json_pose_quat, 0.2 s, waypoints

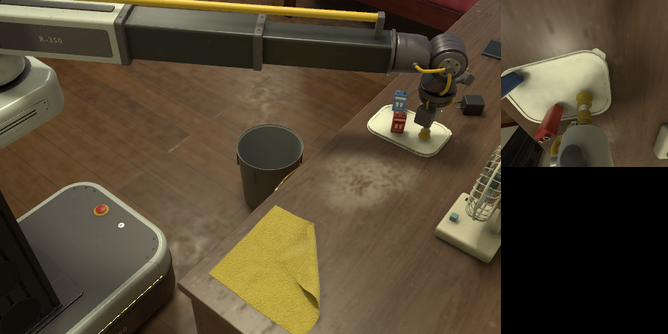R 542 -790 812, 0 0 -100, 0 -100 0, 40. Camera -307 -1056 1560, 53 47 -71, 64 -76 -2
{"arm": {"position": [0.542, -0.790, 0.812], "rotation": [0.000, -1.000, 0.000, 0.000], "gripper": 0.040}}

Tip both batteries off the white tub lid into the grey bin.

{"arm": {"position": [0.542, -0.790, 0.802]}}
